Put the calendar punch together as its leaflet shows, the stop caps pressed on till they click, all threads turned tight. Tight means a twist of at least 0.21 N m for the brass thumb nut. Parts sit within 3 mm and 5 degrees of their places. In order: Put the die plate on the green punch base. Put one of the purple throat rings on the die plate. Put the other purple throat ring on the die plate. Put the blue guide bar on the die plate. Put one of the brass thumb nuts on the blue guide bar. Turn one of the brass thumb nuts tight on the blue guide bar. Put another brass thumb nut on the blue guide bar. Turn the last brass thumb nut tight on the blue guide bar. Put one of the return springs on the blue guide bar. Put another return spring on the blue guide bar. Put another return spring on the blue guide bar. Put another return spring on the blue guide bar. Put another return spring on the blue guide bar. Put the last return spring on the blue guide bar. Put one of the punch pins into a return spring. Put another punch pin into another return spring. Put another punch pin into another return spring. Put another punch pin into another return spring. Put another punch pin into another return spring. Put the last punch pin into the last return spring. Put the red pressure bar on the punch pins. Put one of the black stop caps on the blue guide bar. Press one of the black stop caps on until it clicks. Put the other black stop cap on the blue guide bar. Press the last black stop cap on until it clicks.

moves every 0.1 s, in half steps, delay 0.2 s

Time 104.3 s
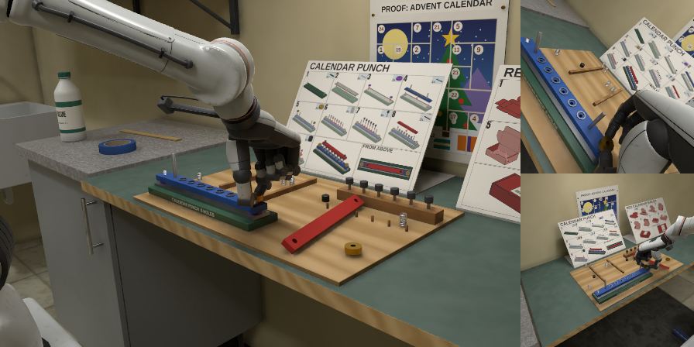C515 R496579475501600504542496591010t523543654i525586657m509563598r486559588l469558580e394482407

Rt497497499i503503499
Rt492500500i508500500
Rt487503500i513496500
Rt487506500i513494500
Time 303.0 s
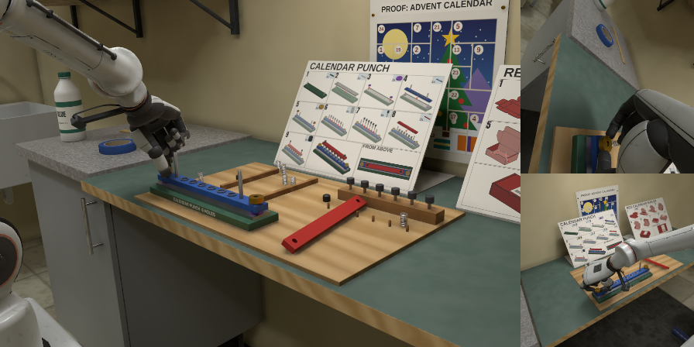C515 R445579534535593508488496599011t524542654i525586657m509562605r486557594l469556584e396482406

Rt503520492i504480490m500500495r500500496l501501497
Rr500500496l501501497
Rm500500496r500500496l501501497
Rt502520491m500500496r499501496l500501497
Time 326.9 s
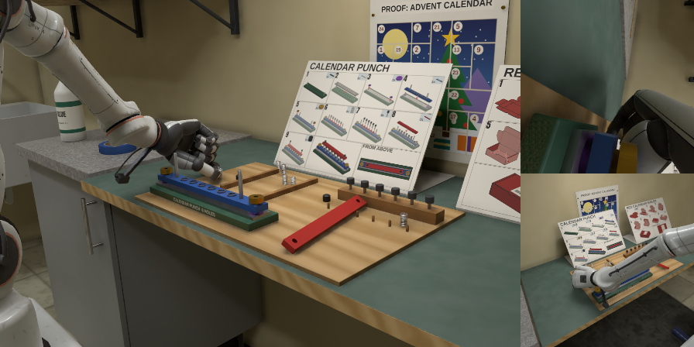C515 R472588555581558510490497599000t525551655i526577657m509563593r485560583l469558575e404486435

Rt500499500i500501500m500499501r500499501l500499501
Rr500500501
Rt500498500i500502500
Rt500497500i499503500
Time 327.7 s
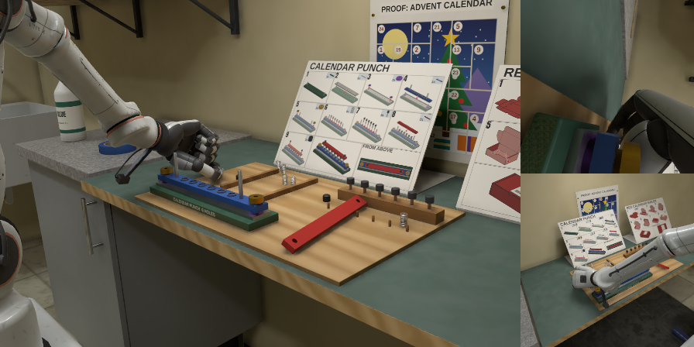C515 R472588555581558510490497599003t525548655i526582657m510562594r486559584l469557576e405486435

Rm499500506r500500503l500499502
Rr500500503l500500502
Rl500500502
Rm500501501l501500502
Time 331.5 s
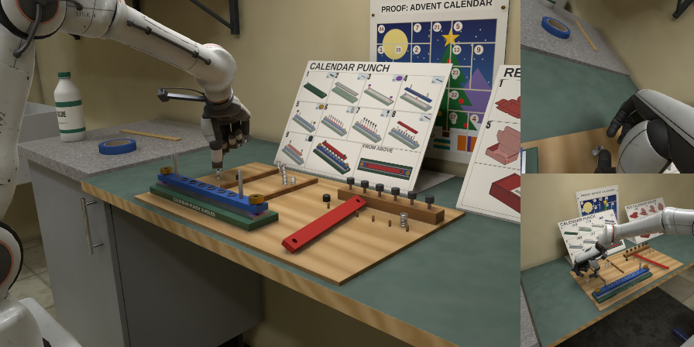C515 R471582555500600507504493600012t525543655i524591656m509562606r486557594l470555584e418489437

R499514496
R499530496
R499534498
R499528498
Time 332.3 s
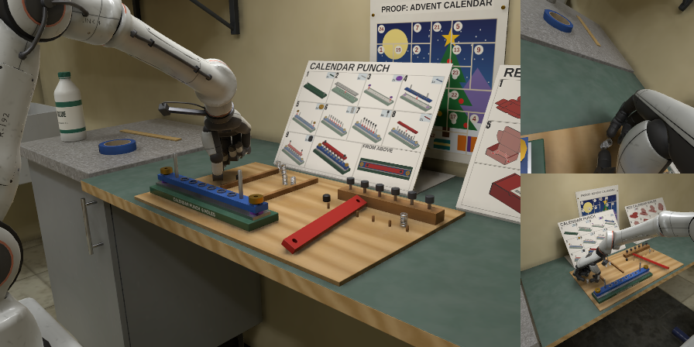C515 R471590555500600507504493600012t525543655i524591656m509562606r486557594l470555584e419490439

Rt500502500i501497500
Rt500505500i501495500
R499498498
Ri500495500
Rt500502500i500495500
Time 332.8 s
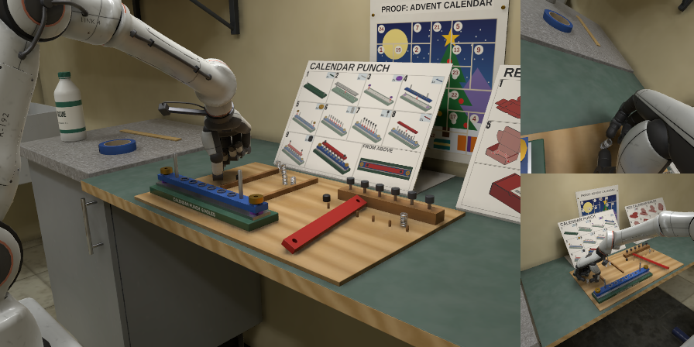C515 R471589555500600507504493600008t525546655i525588657m509562606r486557594l470555584e419490439

Rt500502500i500495500
Rt500503500i501495500
Rt500503500i501495500
Rt500504500i501495500
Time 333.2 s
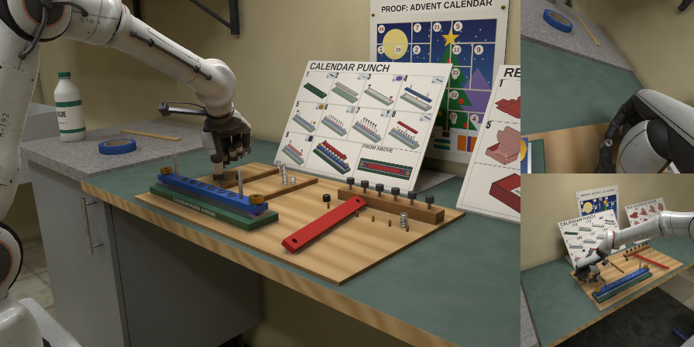C515 R471590555500600507504493600002t525549655i526582657m509562606r486557594l470555584e419490439

Rt500500499i500499499
Rt500503498i500497498m500500497r500500497l500501498
Rt501505497i501495496m500499495r500500496l501500496
Rr500500496l501501496
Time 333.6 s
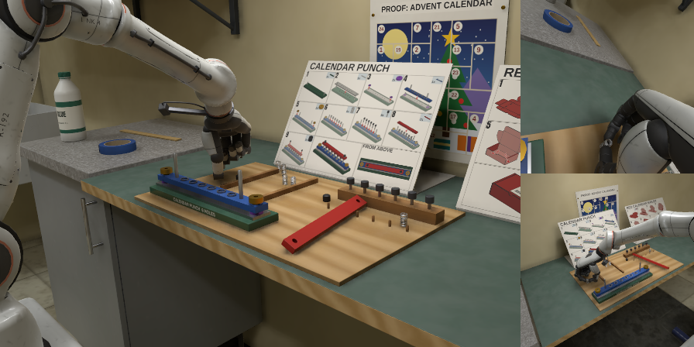C515 R471589555500600507504493600000t524550655i526580657m509562606r486557594l470555584e419490439

Rt501506498i501494498m500500495r500500496l501501496
Rm500500495r500500496l501501496
Ri500495498r500501496
Rm500500496r500501496l500501497
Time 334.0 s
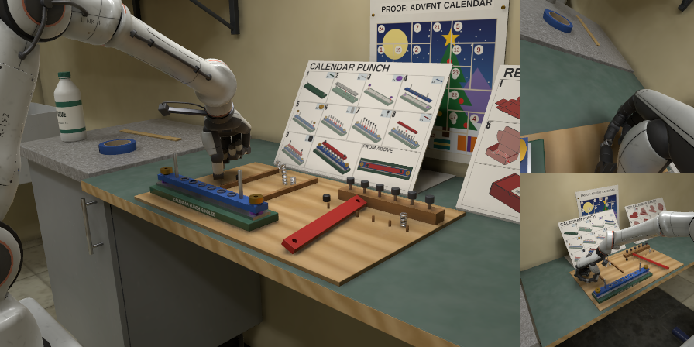C515 R471590555500600507504493600000t525550654i527579656m509561600r486557589l470556580e419490439

R501494496m500500496r500501496l500501497
R503476484
R506456468m500501496r499501497l500501497
R511448439
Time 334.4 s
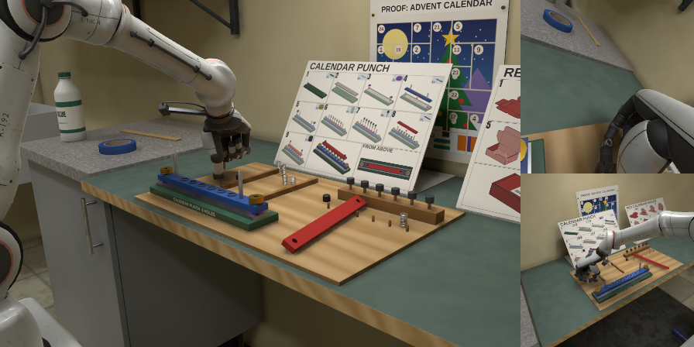C515 R471589554500600507504493600000t525550654i526579657m509561594r486558583l470558575e418489437

R513452415r499502498l500501498
R518454405m500502498l500501499
R519458402
R521462400r500502499
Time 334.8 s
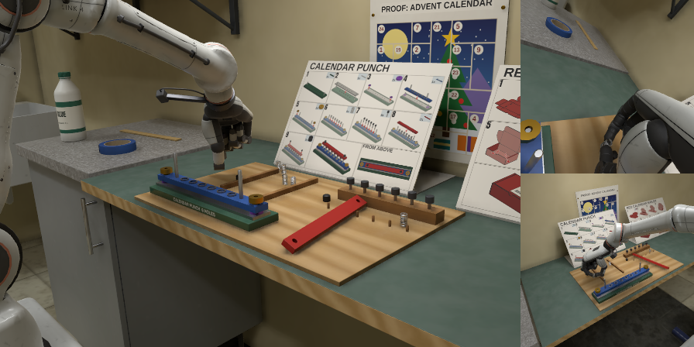C515 R474580543500600508505492600000t524550654i526579657m509562591r486559581l469559573e414486429

R518462399
R518462399
R519464401
R520468398
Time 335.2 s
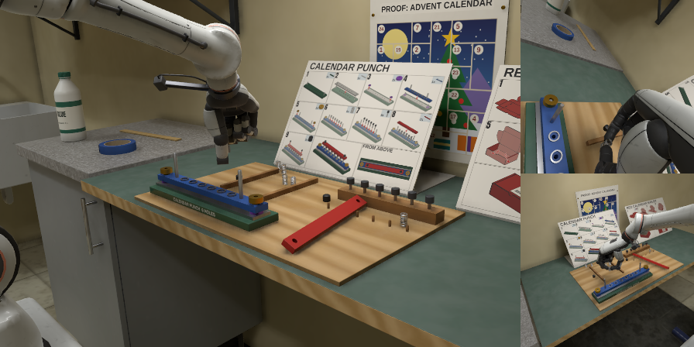C515 R478570519501600509505491599000t524550654i526579657m509564589r486561580l469559572e404482414

R519478401
R516512410
R514548430
R509562459
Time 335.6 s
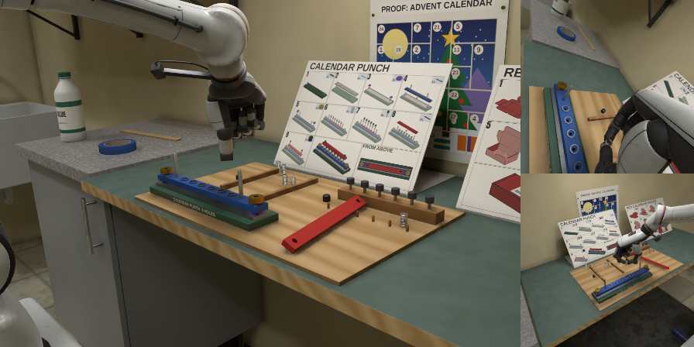C515 R482564500501600509505491599000t524550654i526579657m509564589r486561580l469559572e398482409

R504558486
R499536498
hold
hold
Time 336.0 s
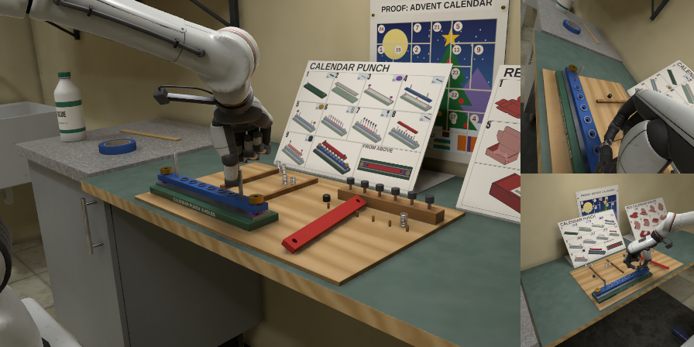C515 R484577490500600508504492600000t524550654i526579657m509564589r486561580l469559572e400482410

hold
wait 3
R500500500
hold
hold
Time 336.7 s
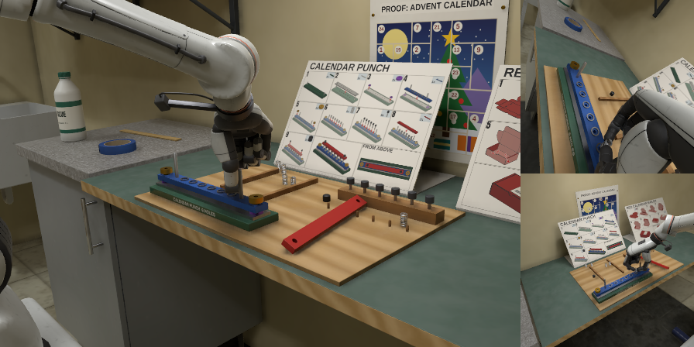C515 R484577490500600507504493600000t524550654i526579657m509564589r486561580l469559572e400482410

hold
R499506498
R497512499
R498510501
R500502500
hold
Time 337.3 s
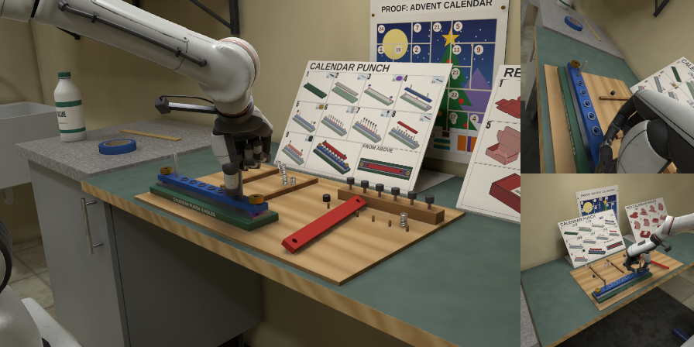C515 R484579490500600507504493600000t524550654i526579657m509564589r486561580l469559572e400482410

hold
Rt501504498i501496498
Rt500501499i500499499
Rt500499500i500501500
Rt500499500i500501500
Rt500498500i500502500
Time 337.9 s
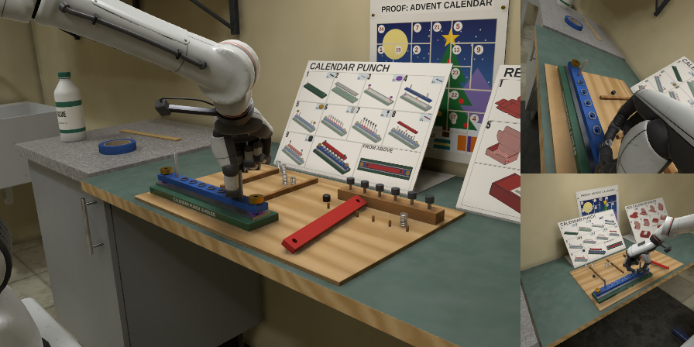C515 R484579490500600507504493600000t524550654i526579657m509564589r486561580l469559572e400482410

Rt500498500i500502500
Rt500494501i499507500m500499503r500499502l500499502
Rt500495500i499507500m500499508r500500505
Rt500498500m500497511r500498505l501497507
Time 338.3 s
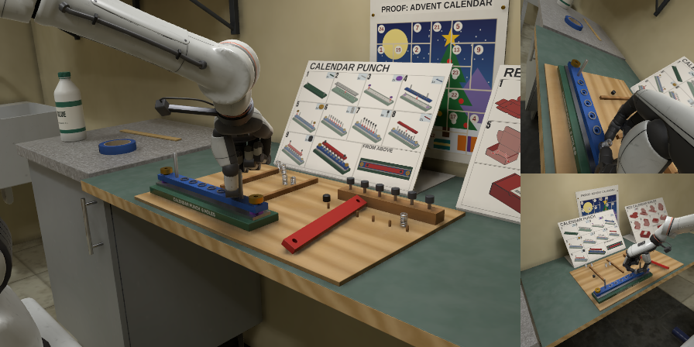C515 R484579490500600507504493600004t524548654i526582657m509564589r486561580l469559572e400482410

Rm500499510r500495506l501499504
Rm500500508r500497506l501498507
Rm500500503r500498505l501499506
Rm500500503
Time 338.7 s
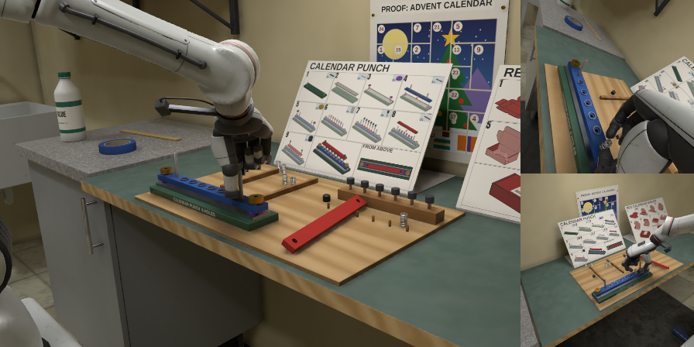C515 R484579490500600507504493600009t524544654i525589657m509561600r486558586l469557578e400482410

Rr500500503
Rl501500501
R499494498t500498500i500502500r500501502
R499476498r500501502l500500501
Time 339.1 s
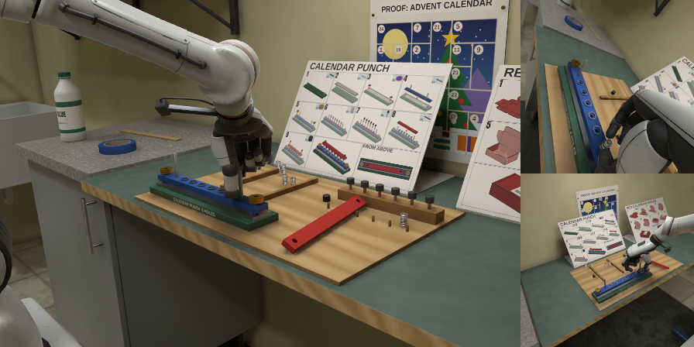C515 R484579490500600507504493600009t524544654i525589657m509561605r486556592l470556584e400482410

R500452500
R504428505500502500500
R510416516500504500500
R524434540500510500500
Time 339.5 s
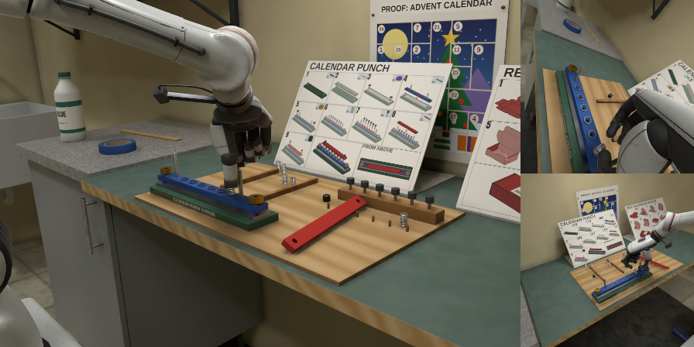C515 R484569491500600508505492600012t524543654i525591657m509562605r486557594l469556585e398482409

R539464563498514501500
R545500575500518500500
R546524579502520499500
R546536579502520499500
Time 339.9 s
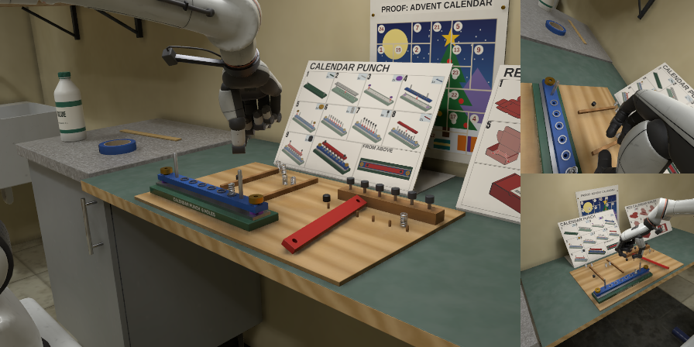C515 R492560502501600506515494599012t524543654i525591657m509562605r486557594l469556585e404482413

R545540575501522497500
R544542574503522497500
R545542575503520497500
R544544574503518497500
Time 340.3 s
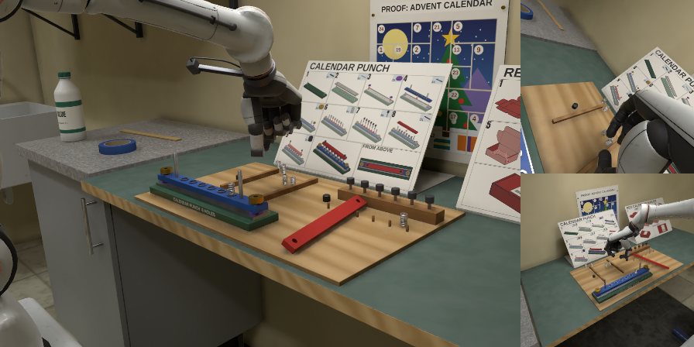C515 R502569520501600506530494595012t524543654i525591657m509562605r486557594l469556585e416485422

R540546567503516497500
R530546549503512497500
R516540528503508497500
R506524511
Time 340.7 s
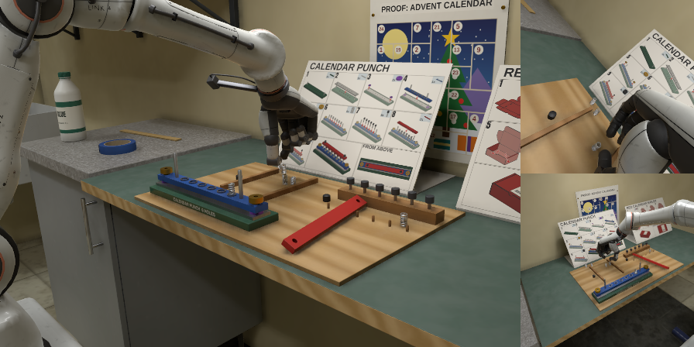C515 R510577533501600505540495591012t524543654i525591657m509562605r486557594l469556585e424489431

hold
hold
hold
R499514498
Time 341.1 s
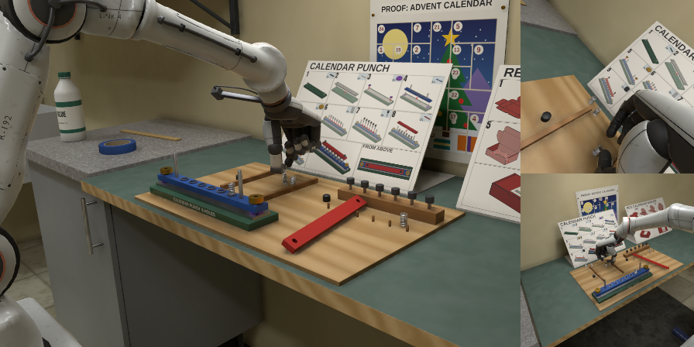C515 R511582536502600506542493590012t524543654i525591657m509562605r486557594l469556585e426491434

R499528496
R499534496
R499528498
R499516498
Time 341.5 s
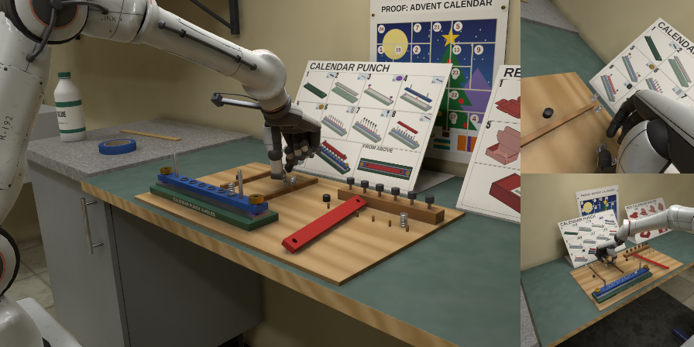C515 R511587535503600507542493590012t524543654i525591657m509562605r486557594l469556585e427491435

R499504498
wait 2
Rt500506500i500495500
hold
Ri500494500
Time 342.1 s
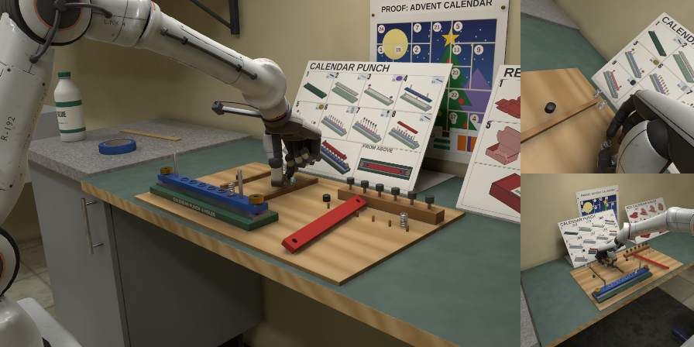C515 R511589535503600507542493590012t524543654i525591657m509562605r486557594l469556585e428491435

Rt500502500i501494499
Rt500501500i501494499
Rt500502500i501495500
Rt500503500i500495500
